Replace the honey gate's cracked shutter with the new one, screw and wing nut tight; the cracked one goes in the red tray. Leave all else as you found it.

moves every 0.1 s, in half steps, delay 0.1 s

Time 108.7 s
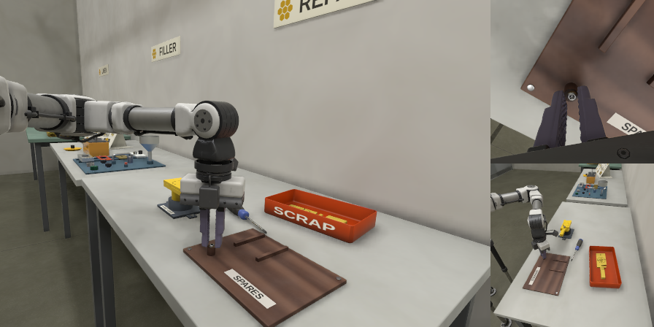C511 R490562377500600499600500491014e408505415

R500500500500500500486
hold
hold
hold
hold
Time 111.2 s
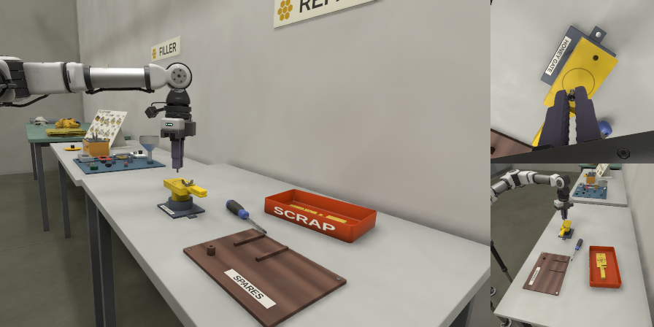C511 R459539441499600499509501600008e377487405

R482516538501476501500
R492508517500488500500
R497502506
hold
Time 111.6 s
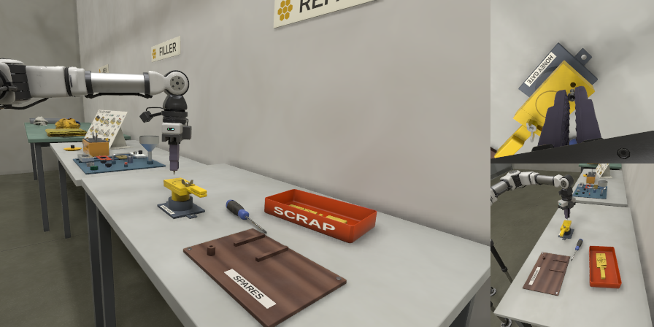C511 R455542448499600499493501600008e377488405

hold
hold
R500506500501494501500
R500510500501486501500
R500512500500484500500
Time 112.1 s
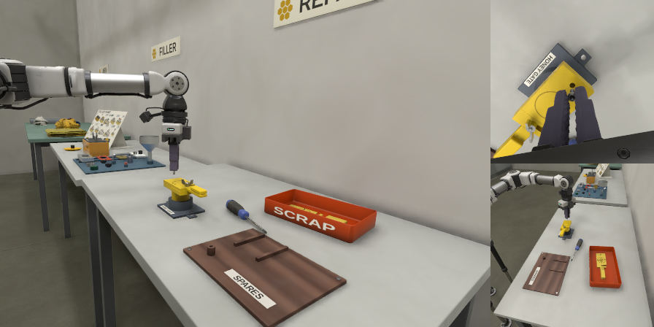C511 R455542449499600499493501600008e377488405

R500514500501486499500
R500514500501490499500
R501512499500496500500
R500512500
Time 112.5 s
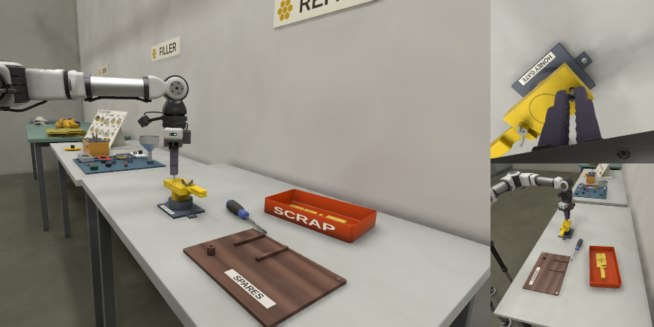C511 R455546449499600500481500598008e376490405

R500510500
R500510500
R500508500
R500506500
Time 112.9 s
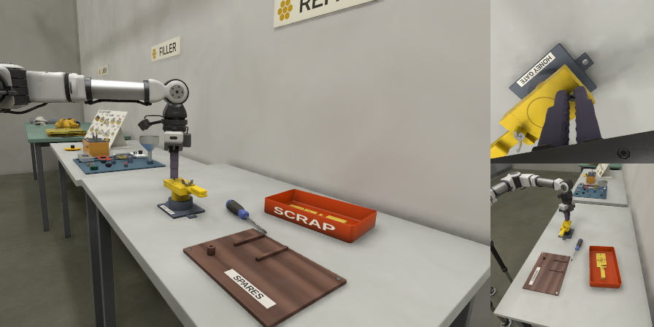C511 R455548449499600500481500598008e376491405

hold
hold
R500506500500546500500
R500506500500592500500
R500506500497610500500e501512501
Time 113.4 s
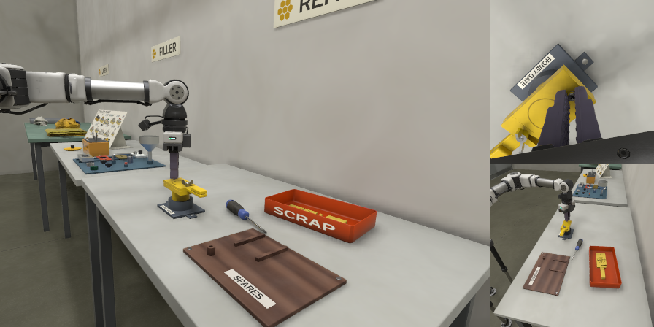C511 R455548449499600500494500600008e376491405

R500506500497612500500
R500506500499612499500
R500506500499612499500
R500506500497612500500
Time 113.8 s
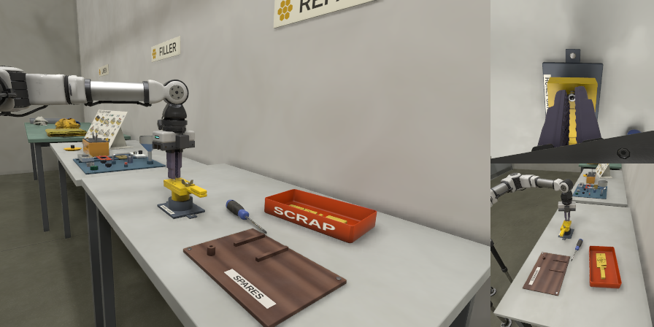C511 R455548449500600500569500572008e376492405

R500506500497612500500
R500506500497612500500
R500506500497612500500e501510501
R500506500497612500500
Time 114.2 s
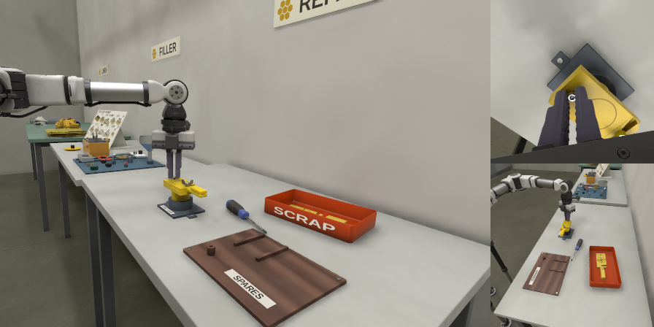C511 R455548449500600500600500497008e376493405

R500506500497612500500
R500506500497612500500
R500506500497612500500
R501506499497612500500
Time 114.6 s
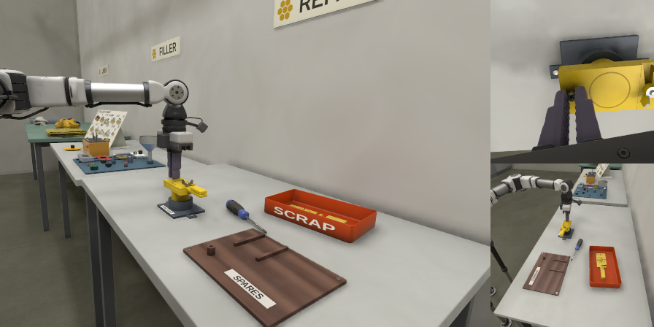C511 R455548449499600499565500424008e376494405

R501506499496612499500e501512501
R501504499496612499500
R501504499496612499500
R501504499497612500500
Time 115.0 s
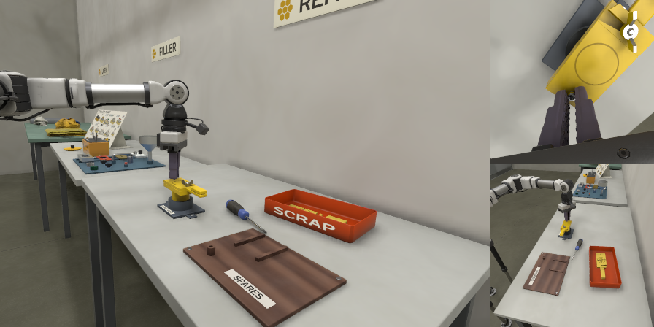C511 R455548449499600499487499401008e376495405

R501504499497612500500
R501504499497612500500
R501502499496612499500
R501502499496612499500e500506500
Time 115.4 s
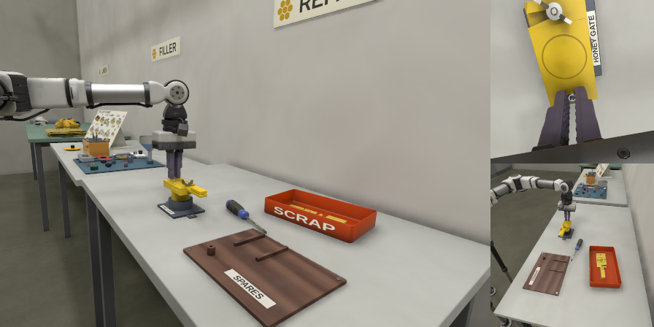C511 R455548449499600500418499443008e376494405

R500500500497612500500
R500500500497610500500
R500498500497610500500
R500498500499610499500
